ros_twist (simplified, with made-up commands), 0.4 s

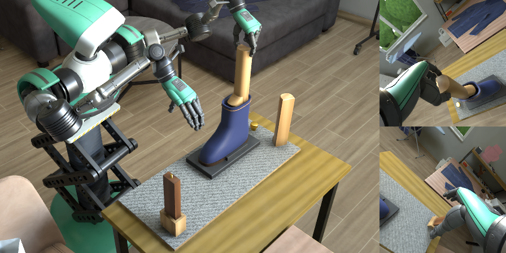R 545 -31 377, 0 0 -100, 100 0 0, 96, tips 15 -12 123, 21 106 124, 4 106 125, -13 107 122, -28 104 102. L 539 317 448, 0 -3 -100, -99 15 0, 29, tips 14 -17 124, 14 -77 125, 6 -45 62, -10 -43 56, -22 -42 51. Camera 1219 -923 1239, -46 63 -63, 80 59 0

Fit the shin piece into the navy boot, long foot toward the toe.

right_twist: {linear: {x: 0.000, y: 0.000, z: 0.000}, angular: {x: 0.00, y: 0.00, z: 0.00}}
right_gripper: {position: 0.096}
right_thumb: {thumb_x: 0.000, thumb_y: 0.000, thumb_z: 0.000}
right_index: {index_x: 0.000, index_y: 0.000, index_z: 0.000}
right_middle: {middle_x: 0.000, middle_y: 0.000, middle_z: 0.000}
right_ring: {ring_x: 0.000, ring_y: 0.000, ring_z: 0.000}
right_little: {little_x: 0.000, little_y: 0.000, little_z: 0.000}
left_twist: {linear: {x: -0.004, y: -0.007, z: -0.181}, angular: {x: 0.00, y: 0.00, z: 0.00}}
left_gripper: {position: 0.014}
left_thumb: {thumb_x: 0.000, thumb_y: 0.000, thumb_z: 0.000}
left_index: {index_x: 0.000, index_y: 0.000, index_z: 0.000}
left_middle: {middle_x: 0.000, middle_y: 0.000, middle_z: 0.000}
left_ring: {ring_x: 0.000, ring_y: 0.000, ring_z: 0.000}
left_little: {little_x: 0.000, little_y: 0.000, little_z: 0.000}
